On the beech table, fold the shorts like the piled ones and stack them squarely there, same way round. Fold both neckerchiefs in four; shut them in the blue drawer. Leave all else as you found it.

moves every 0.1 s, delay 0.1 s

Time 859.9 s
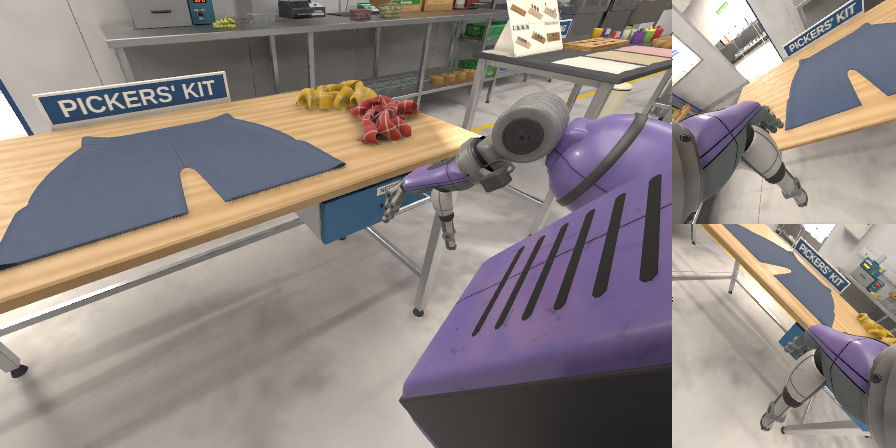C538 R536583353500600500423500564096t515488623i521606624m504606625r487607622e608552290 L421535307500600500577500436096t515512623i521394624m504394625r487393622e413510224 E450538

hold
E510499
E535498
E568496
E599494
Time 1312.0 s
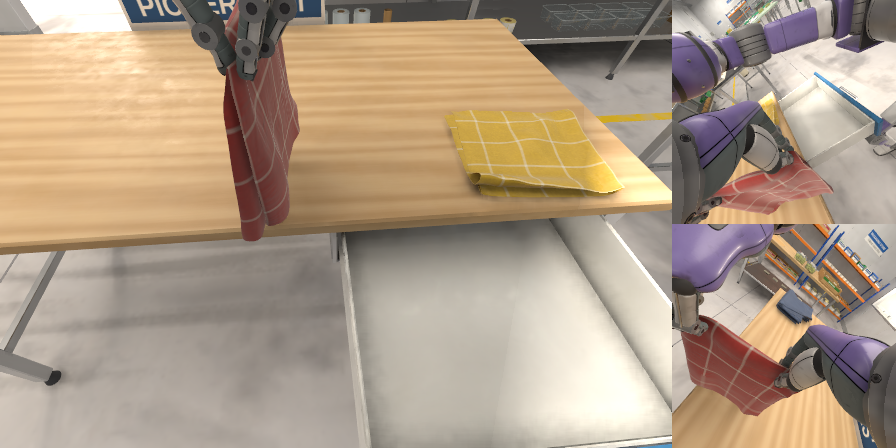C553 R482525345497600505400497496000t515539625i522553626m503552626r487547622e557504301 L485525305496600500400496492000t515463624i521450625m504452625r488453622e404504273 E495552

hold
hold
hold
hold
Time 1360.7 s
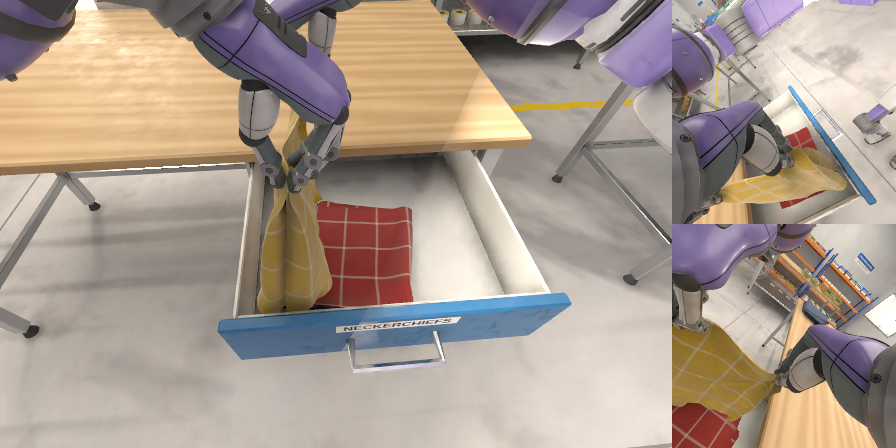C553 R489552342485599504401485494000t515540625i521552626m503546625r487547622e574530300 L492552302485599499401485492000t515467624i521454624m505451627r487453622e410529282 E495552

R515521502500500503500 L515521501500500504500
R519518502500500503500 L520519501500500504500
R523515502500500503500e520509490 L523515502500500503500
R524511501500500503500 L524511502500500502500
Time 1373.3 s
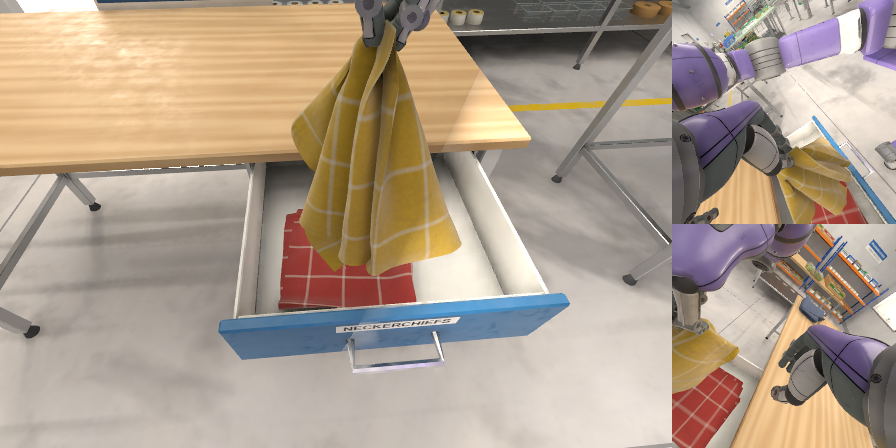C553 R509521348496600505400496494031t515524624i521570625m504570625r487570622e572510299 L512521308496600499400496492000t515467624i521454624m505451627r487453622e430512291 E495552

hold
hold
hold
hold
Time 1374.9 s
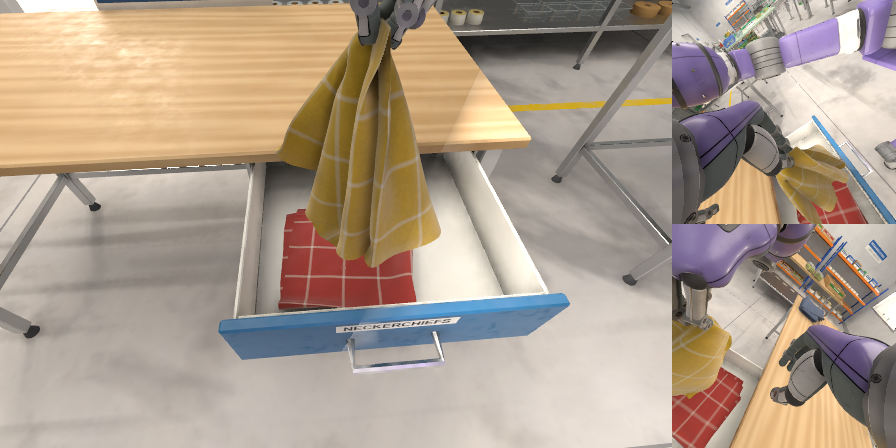C553 R511521348496600505400496494041t515519624i521575625m504575625r487576622e573510299 L511521308496600499400496492000t515467624i521454624m505451627r487453622e430512290 E495552

R520498503502500499500t500482500i500517500m500517500r500517500 L489497501
R524499504t500482499i500516500m500517500r500518500 L487496501
R526499503502500499500t500487499i500509500m500513500r500514499 L486496502
R526499503503500499500i500506499 L485496504
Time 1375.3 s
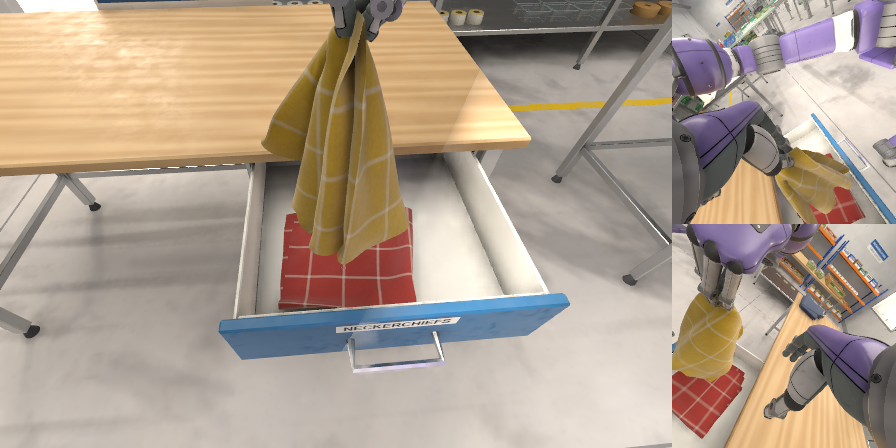C553 R519520350497600508400498494086t515496624i521598626m504597626r487597622e577510298 L506519308496600499400496492000t515467624i521454624m505451627r487453622e427512289 E495552

R524499501503500499500 L485497506
R521500499503500499500 L485497507
R514500496504500499500e516501492 L486497508
R510501494506500500500e519502491 L486497509501500499500e492498497
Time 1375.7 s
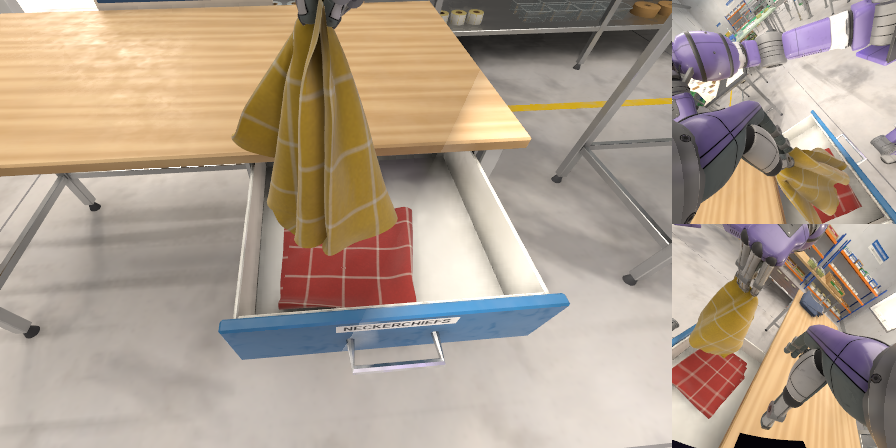C553 R529520350499599512400499494096t515489623i521604625m503605626r487605621e583511296 L500518311497600499400496492000t515467624i521454624m505451627r487453622e423513288 E495552

R508504493507500500500 L486497509
R507508491509500500500 L486497510
R506512490509499501500 L486498512
R506515490509499501500 L487498513500500499500
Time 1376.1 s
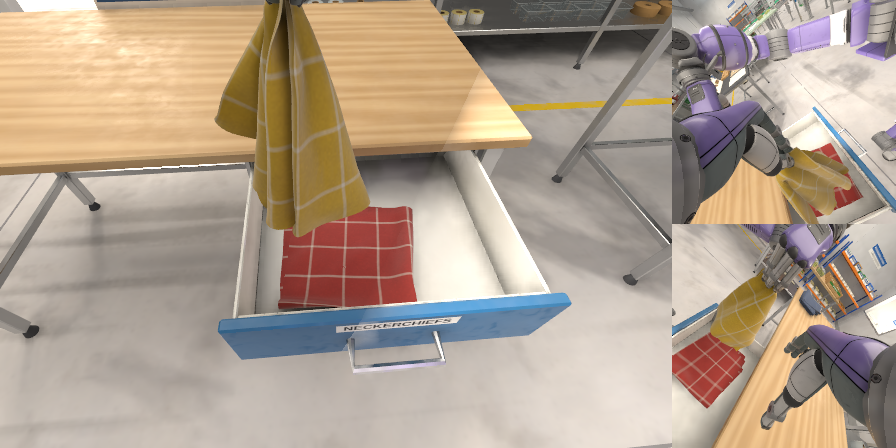C553 R533521347499597523400500494096t515489623i521604625m503605626r487605621e592513291 L494516314498600500400498492000t515467624i521454624m505451627r487453622e420512287 E495552

R506517490509500501500 L486498513
R505517491509500501500 L486499513
R505518490509499501500 L487499514
R504518491508499500500 L488499514500500499500
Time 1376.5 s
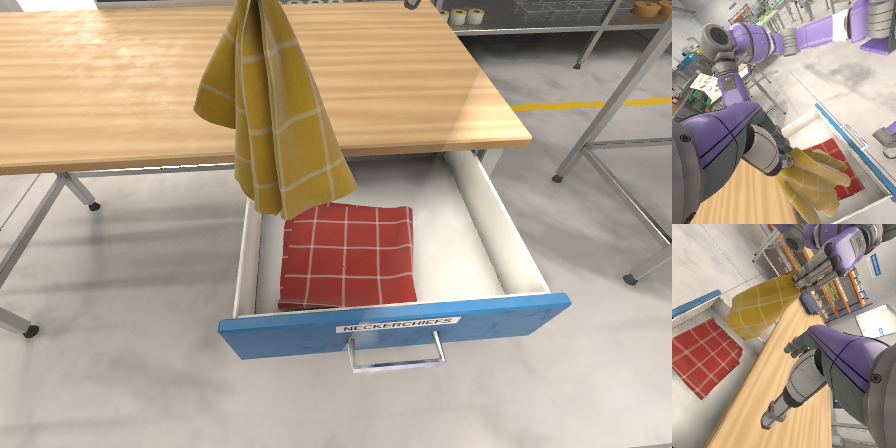C553 R535527344498593536400500493096t515489623i521604625m503605626r487605621e601520285 L488516320499600500400499492000t515467624i521454624m505451627r487453622e419513286 E495552

R504518492508499501500 L489499515
R502517493509500501500 L489499515
R498515492508500501500 L490499514
R494515491508500500500 L490500514
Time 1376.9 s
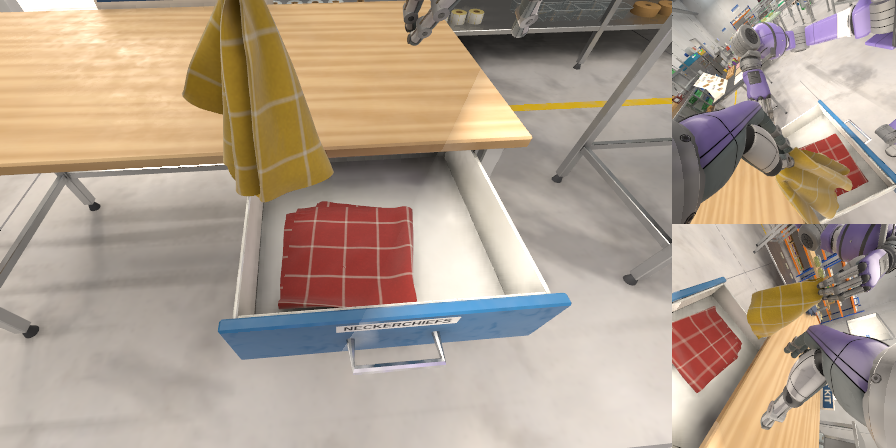C553 R537534341496589546400500492096t515489623i521604625m503605626r487605621e609525278 L484515325500600500400500492000t515467624i521454624m505451627r487453622e420513286 E495552

R489515489508500500500 L490500515
R485515487508500501500e508505490 L491500515
R482515486508499501500e506503492 L491500514
R480514486508500501500 L491500514
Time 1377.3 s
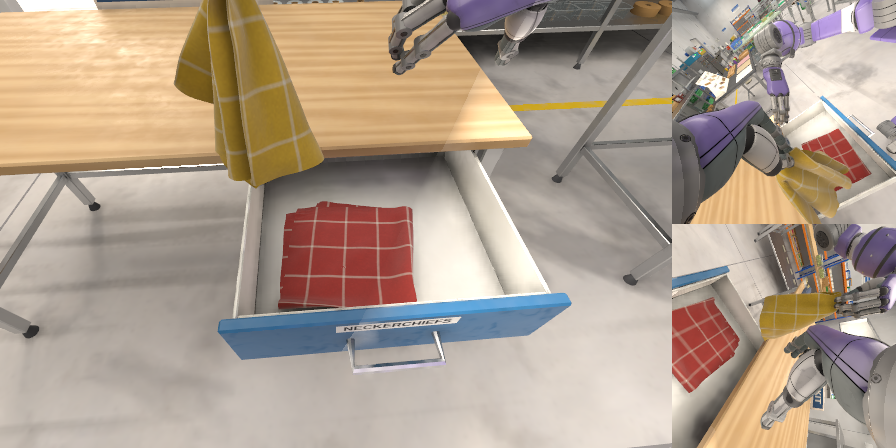C553 R532540336496581558400500493096t515489623i521604625m503605626r487605621e613528273 L479515332500600500400500493000t515467624i521454624m505451627r487453622e422511287 E495552

R479514486507500501500 L492499513
R480512488506500501500 L493500512
R482510490505499501500 L495500510
R484508491504499500500 L496500509
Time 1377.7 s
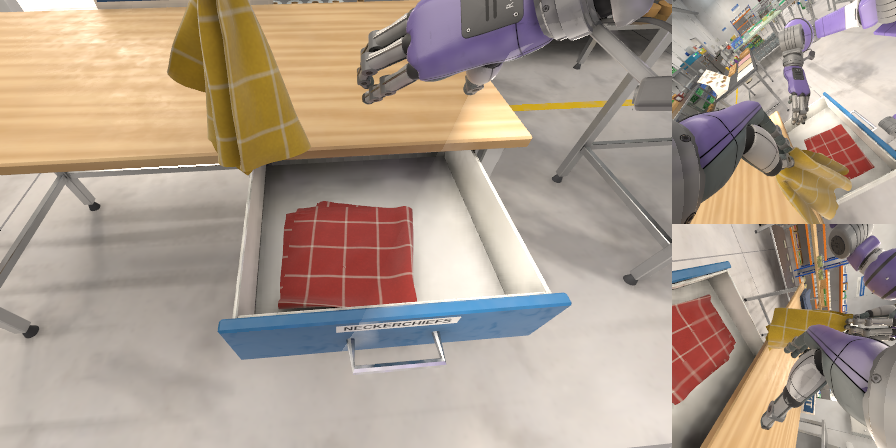C553 R524546331495575566400500493096t515489623i521604625m503605626r487605621e613530272 L476515338500600500400500492000t515467624i521454624m505451627r487453622e424510288 E495552

R487507493503500500500 L497500507
R490505494503500500500 L497500506
R494503497
hold
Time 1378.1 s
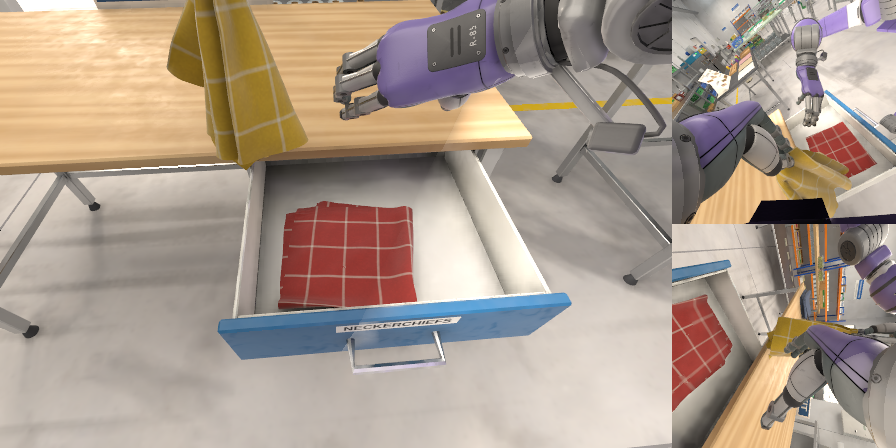C553 R518549328495571570400500493096t515489623i521604625m503605626r487605621e612532274 L474515341500600500400500492000t515467624i521454624m505451627r487453622e426509288 E495552

hold
hold
hold
hold
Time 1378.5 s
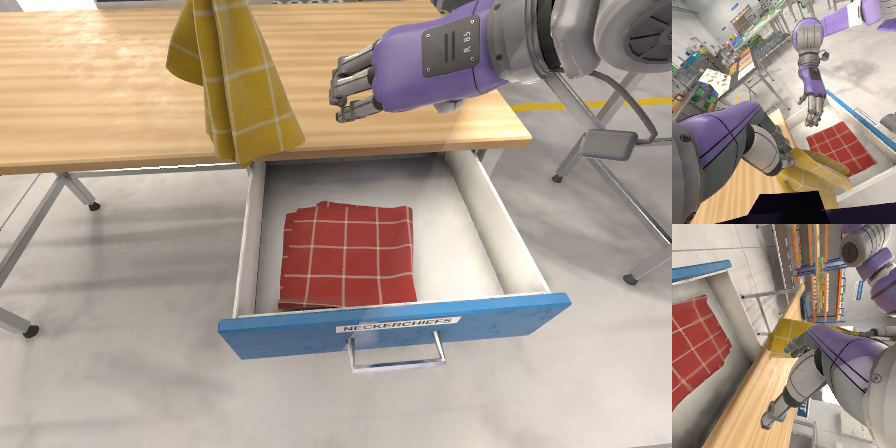C553 R518549328495571571400500492096t515489623i521604625m503605626r487605621e611532275 L474515341500600500400500492000t515467624i521454624m505451627r487453622e426509288 E495552

hold
hold
hold
hold
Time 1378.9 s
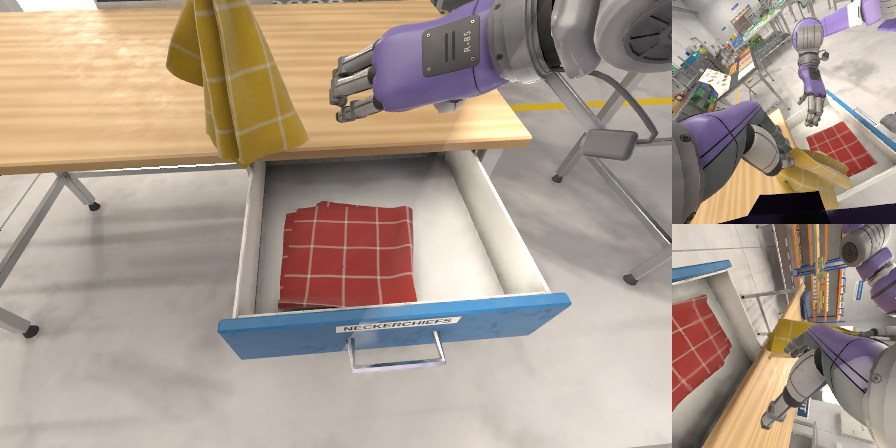C553 R518549328495571571400500492096t515489623i521604625m503605626r487605621e611532275 L474515341500600500400500492000t515467624i521454624m505451627r487453622e426509288 E495552

hold
hold
hold
hold
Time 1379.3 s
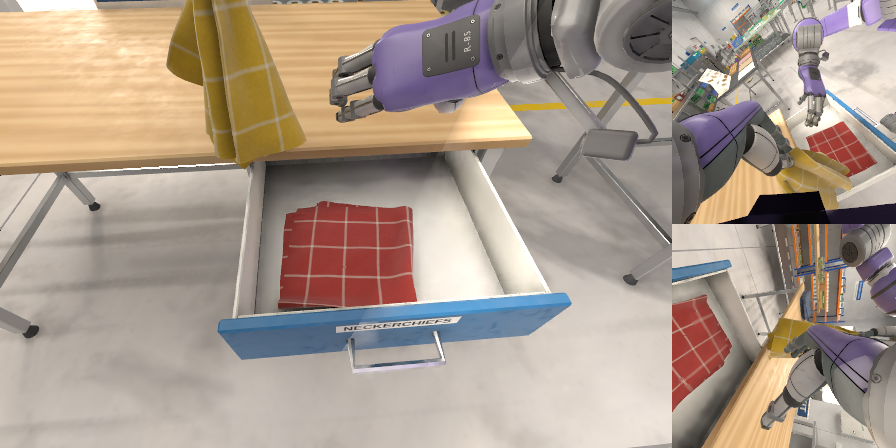C553 R518549328495571571400500492096t515489623i521604625m503605626r487605621e611532275 L474515341500600500400500492000t515467624i521454624m505451627r487453622e426509288 E495552

hold
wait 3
R497501497t500507501i500493501m501495500r500493500
R494501495501501500500m501490500r500489500
R491502493502502500500t500506500m500490499r500494500
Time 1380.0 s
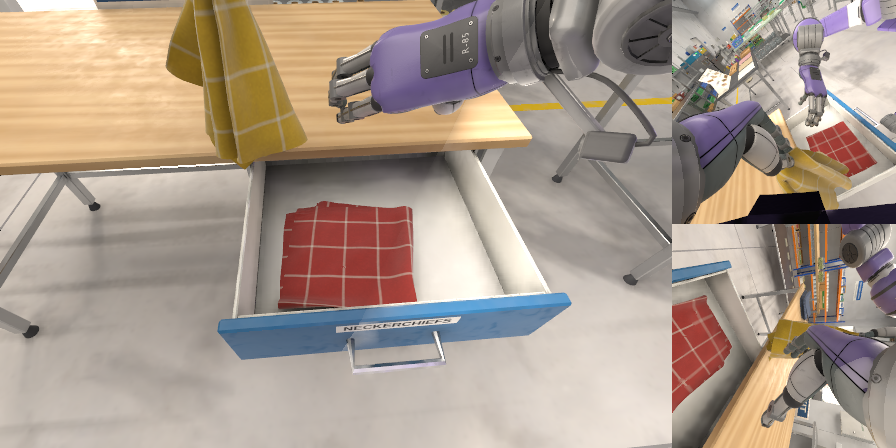C553 R517549327495571571400500492092t515493624i521599626m504602626r487601621e611532275 L474515341500600500400500492000t515467624i521454624m505451627r487453622e426509288 E495552

R488502491503503500500t500504500i500497500m500496500r500495500
R486503490503503500500t500504500i500497500m500498500
R483503489503504500500t500501500i500501499
R479503488504504500500t500509501i500498500m500496500
